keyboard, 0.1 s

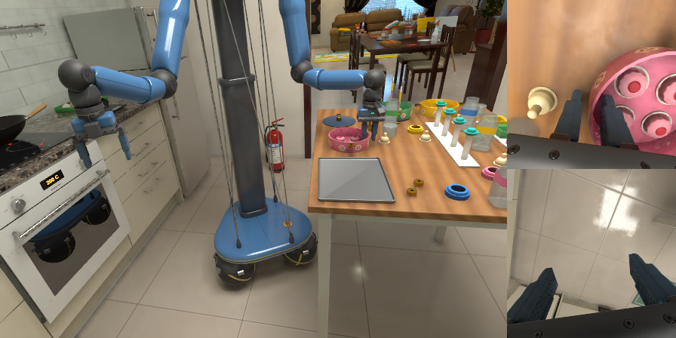R -436 319 718, 0 100 0, 96 0 29, 94. L 409 488 1071, -1 100 0, -98 -1 18, 26. Base. Camera 519, -5 48 88, 99 10 0

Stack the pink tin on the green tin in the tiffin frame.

L> x26
